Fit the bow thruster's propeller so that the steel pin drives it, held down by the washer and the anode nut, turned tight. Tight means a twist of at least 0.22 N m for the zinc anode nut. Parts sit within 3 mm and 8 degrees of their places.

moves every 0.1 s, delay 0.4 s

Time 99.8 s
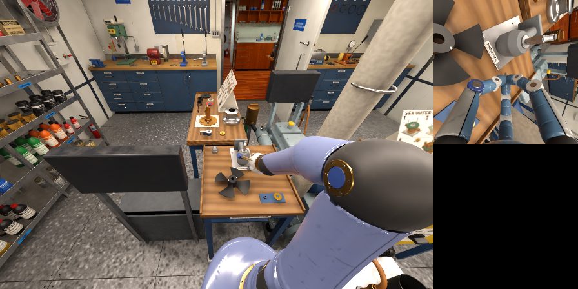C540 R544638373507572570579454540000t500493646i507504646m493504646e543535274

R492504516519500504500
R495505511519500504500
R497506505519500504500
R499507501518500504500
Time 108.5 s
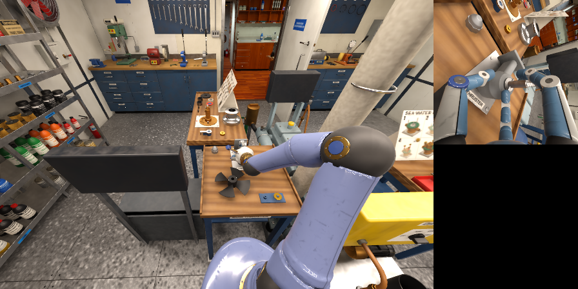C540 R531639395500550587586457525044t500470646i526515647m474515646e552544295

R501496493e486494491
R501492488e491492485
R501488483
R500488484497499498500m499500500
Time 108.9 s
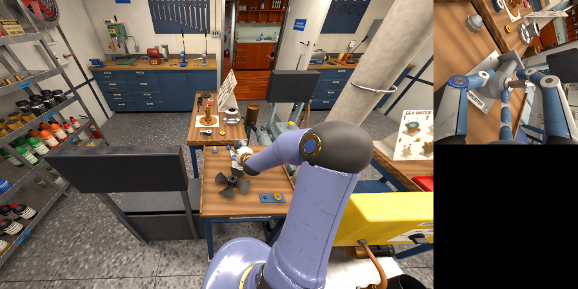C540 R531639395500550587587457525044t500470646i526515647m474515646e542542294

R500490491492496494500
R499492497488493491500
R499494497486492491500
R497496494485492491500
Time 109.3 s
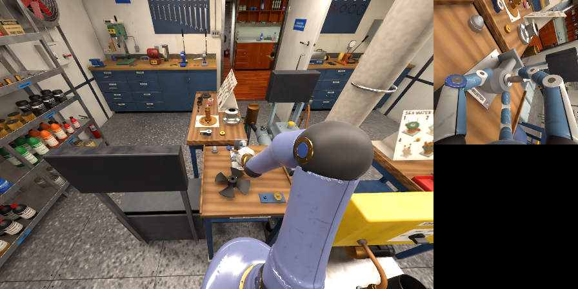C540 R531634389500551586586456526052t500466646i529517647m470518646e539538286

R495498492486492492500
R492499490486491493500
R494500487486490493500
R494502486486490493500
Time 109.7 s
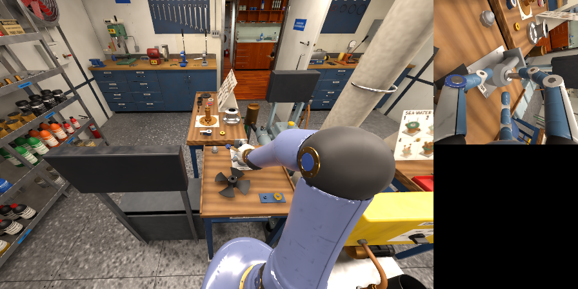C540 R530632387499567574576453544053t500466646i530517647m470517646e534536280

R494505485486491494500
R492507485486491494500
R492508485486490494500
R491509484486490495500
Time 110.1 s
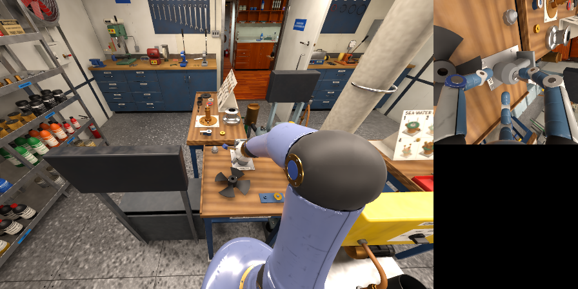C540 R527632382496579561566456561053t500466646i530517647m470517646e530535277

R491509484486490495500
R492509486486490495500
R493511487486489495500
R493511489486489495500
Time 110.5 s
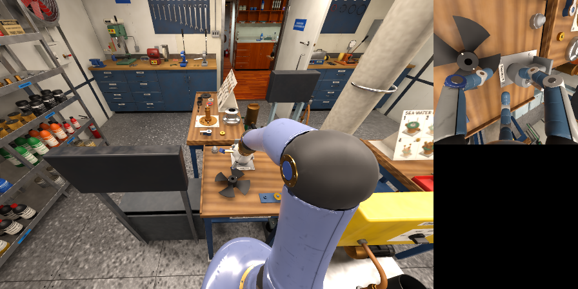C540 R523636374496591541550467580053t500466646i530517647m470517646e528536279

R494511491486489496500
R496510493486489497500
R497510496486489498500
R498507498489491498500
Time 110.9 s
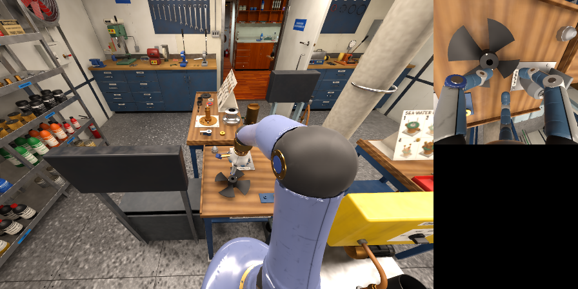C540 R520641367498598521535481592053t500466646i530517647m470517646e526538285

R499504499
R500500499498499500500
hold
R500500500500500500500
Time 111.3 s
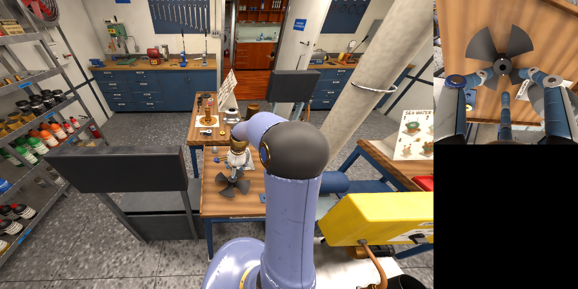C540 R518645365499600503521497598053t500466646i530517647m470517646e525541294

hold
hold
hold
R500505500
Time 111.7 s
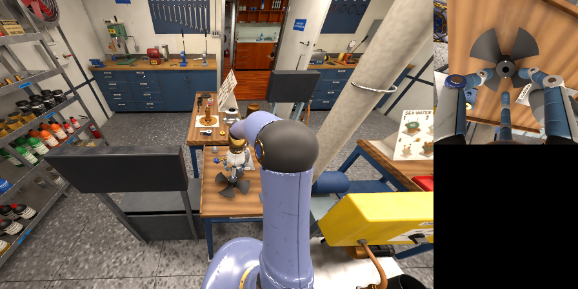C540 R518645364500600500518500598053t500466646i530517647m470517646e524542294

R500512500
R500518500
R500521500
R500520500
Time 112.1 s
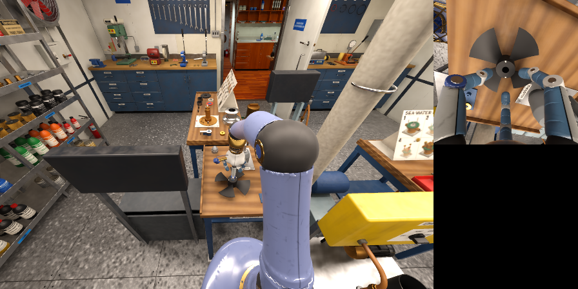C540 R518645364500600500518500598053t500466646i530517647m470517646e524542295

R500516500
R500510499
R500506500
R500503500
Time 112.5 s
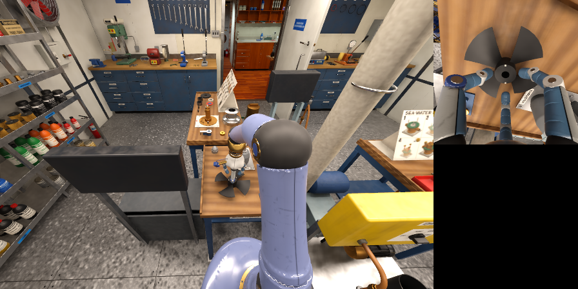C540 R518653364500600500519500598053t500466646i530517647m470517646e524544299

hold
hold
hold
Rt500505500i495497500m504498500
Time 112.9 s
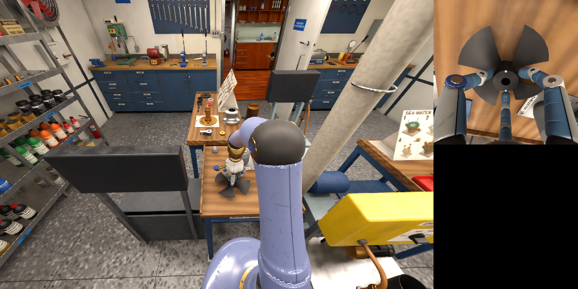C540 R518658364500600500519500598053t500466646i530517647m470517646e523545300

Rt500510500i491495500m509495500
Rt500505499i493496498m506496498
R500500500t500511496i485491493m514492494
Rt500519492i476485487m523487488
Rt500521491i475485486m525486487
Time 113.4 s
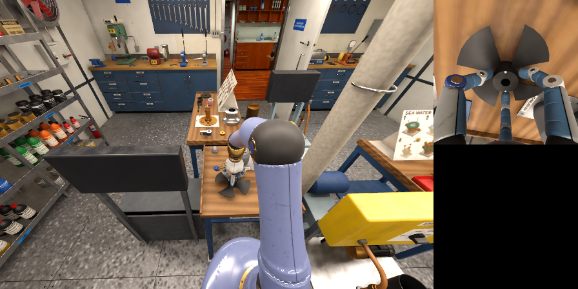C540 R518658364500600500519500598048t500468646i528516647m472516646e523545300

Rt500520491
hold
hold
R500494500t500519492
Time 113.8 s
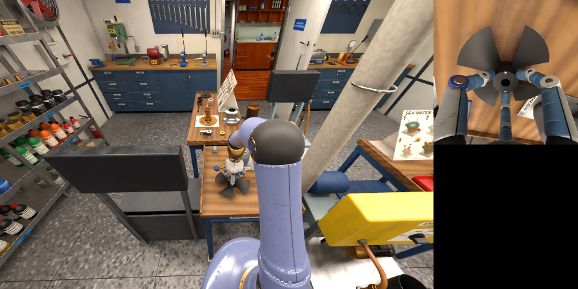C540 R518658364500600500519500598041t500471646i524515646m475514645e523545300

R501486501500499500500
R501473501500495500500
R501462501500490500500
R501454501500484500500
R502450504500479500500
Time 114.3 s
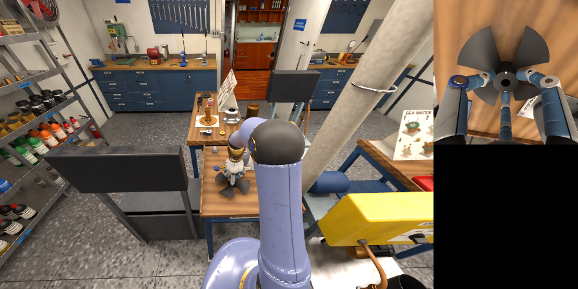C540 R518655365500600500518500598041t500471646i524515646m475514645e524544299

R504450509499476500500i476484487
R507453514499475500500
R511458522500475500500
R515464529500475500500
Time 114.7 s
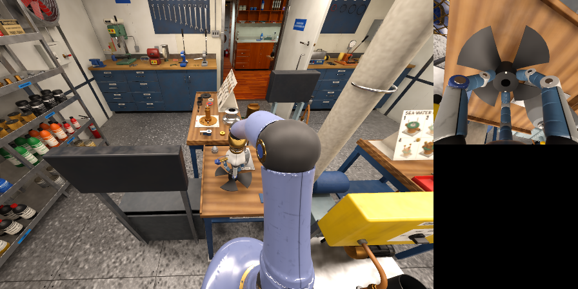C540 R519639365500600501500499600041t500471646i524515646m475514645e526540291

R517472534500475500500
R519480537500475500500
R519489538500475500500
R520496538500475500500
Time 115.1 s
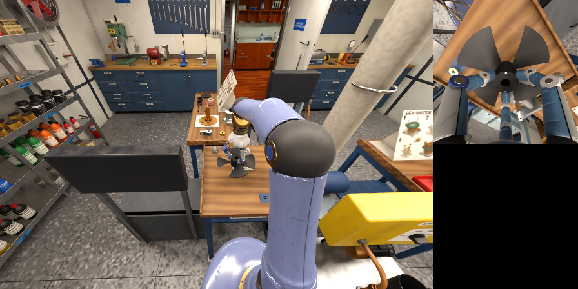C540 R522620372500600500464500593041t500471646i525515646m475514645e529541294

R519499536501477500500
R516500533501479500500
R512500525501484500500
R508500517501489500500
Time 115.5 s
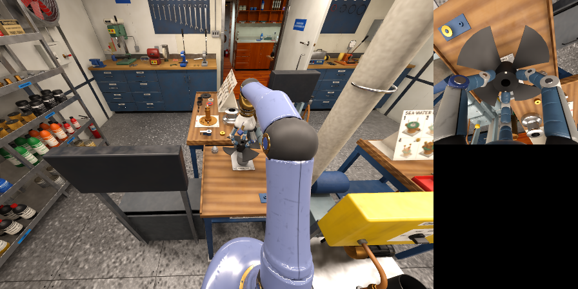C540 R532612390500600499429500570041t500471646i525515646m475514645e532550309

R504499507
hold
R500499500
Ri477483487m523486488
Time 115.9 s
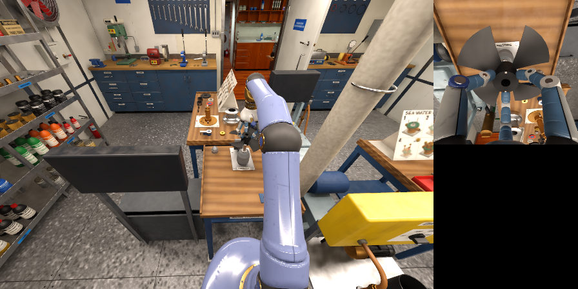C540 R537613400500600499414500552041t500471646i525515646m475514645e535561320

hold
hold
hold
R500501500500499500500
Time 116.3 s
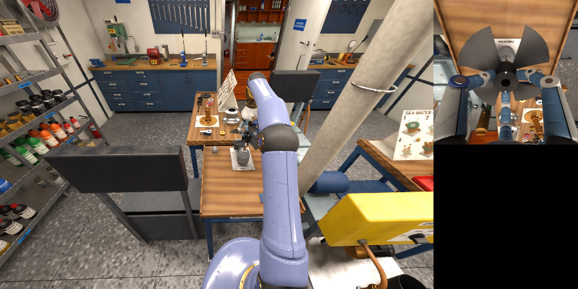C540 R538613401500600500413500550041t500471646i525514646m475514645e536561321

R499503500
R499506501500498499500
R499509501500498499500
R499513500
R499515500500499500500
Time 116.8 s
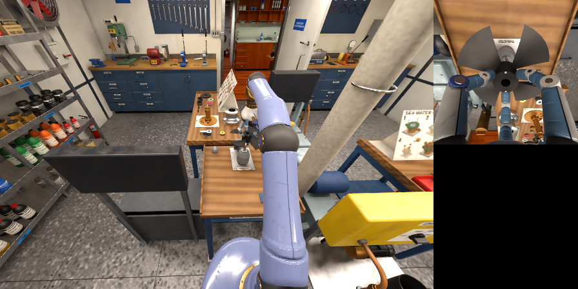C540 R538613401500600500413500549041t500471646i525514646m475514645e536561321

R500516500
R500517500
R500517499
R500521500
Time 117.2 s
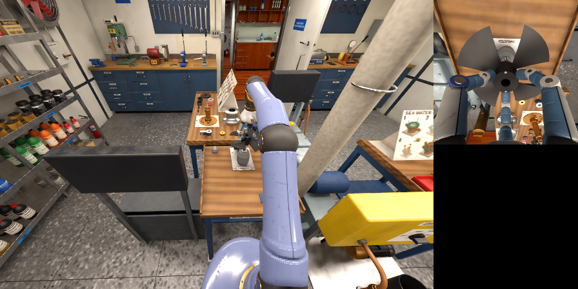C540 R537618401501600500412501547041t500471646i525514646m475514645e535561321

R500514500
R500511500i476486487
R500509500
R500507500
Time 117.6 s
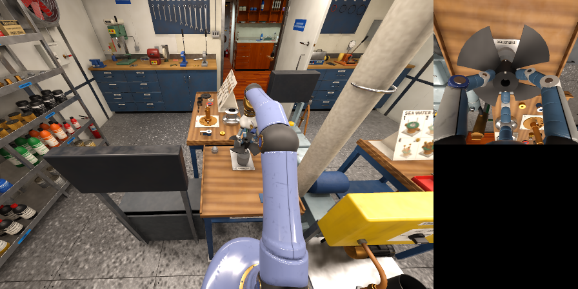C540 R537627401501600500412501547041t500471646i525513646m476514645e535561320

R500504500
R500502500
hold
hold
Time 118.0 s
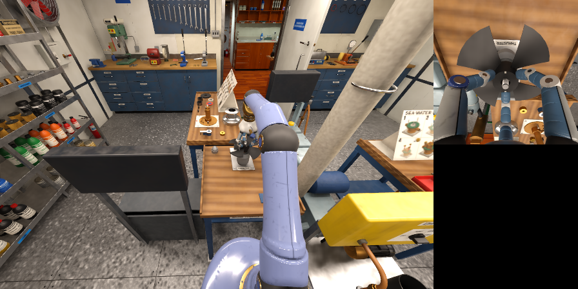C540 R537631401501600500412501547041t500471646i525514646m475514645e535561321

hold
R500500500t500510496i488492495m512493495
R500498499t500499500i499500500m501500500
R500494499i501500500m499500500
R500490500t500499500i501501500m499501500
R500483500t500499500i501501500m499501500
R500481500t500496500i504503500m496502500
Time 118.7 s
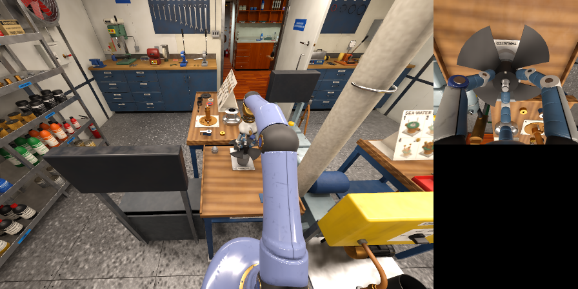C540 R537631401501600500412501547043t500470646i526514646m475514646e535561320

R500487500t500490500i509505500m491505500
R500495500t500485501i513508501m486508501
Rt500482501i516509501m484510501
Ri512507500
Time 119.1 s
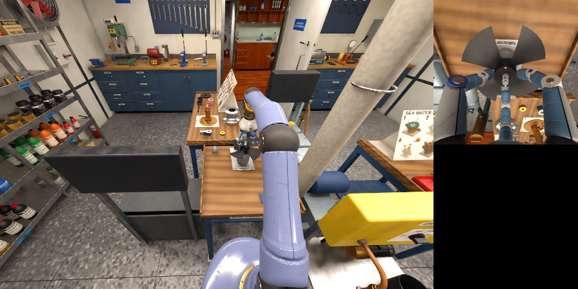C540 R537625401501600500412501547047t500468646i527515646m473515646e535561320

Rm493504500
hold
hold
Rt500496501i504503501m495503501
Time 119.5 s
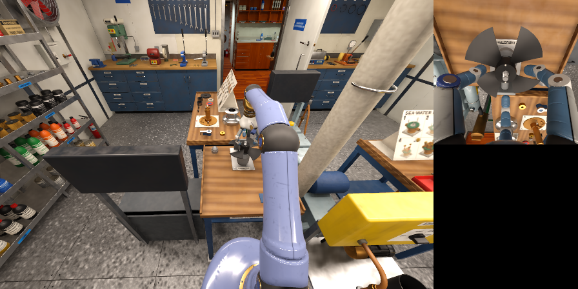C540 R537624401501600500412501547086t500448647i544525647m456526647e535561320

Rt500486502i512507502m487507502
Rt500478501i520512501m480512501
Rt500479499i521512499m480512499
Rt500485498m486508498
Rt500492498
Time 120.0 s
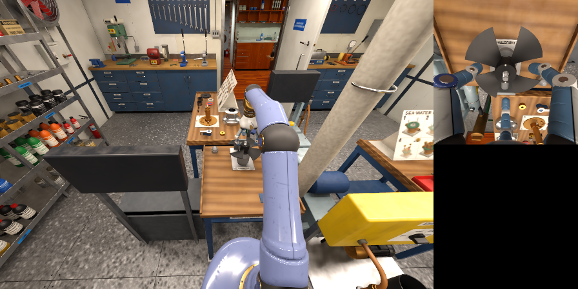C540 R537624401501600500412501547094t500445648i548527647m452528647e535561320

hold
hold
B501500500
B506500500
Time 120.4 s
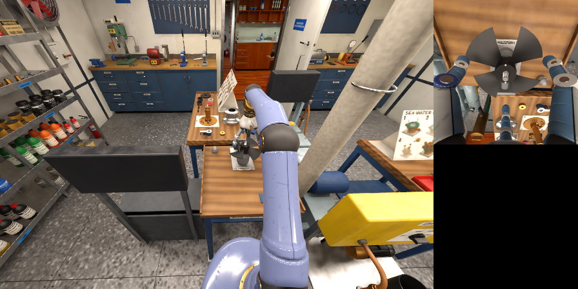C540 R537624401501600500412501547142t500420647i570540647m430540647e535561320

B515500500
B523500500
B525500500
B521500500
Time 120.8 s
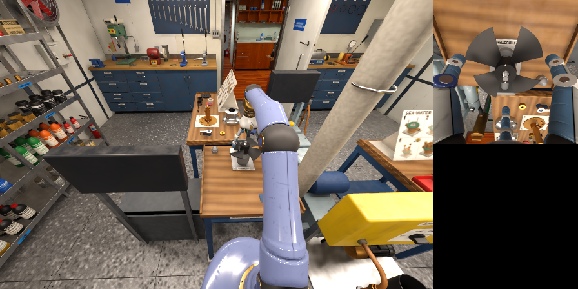C540 R537624401501600500412501547142t500418646i570541647m429541647e535561321

B512500500
hold
hold
hold
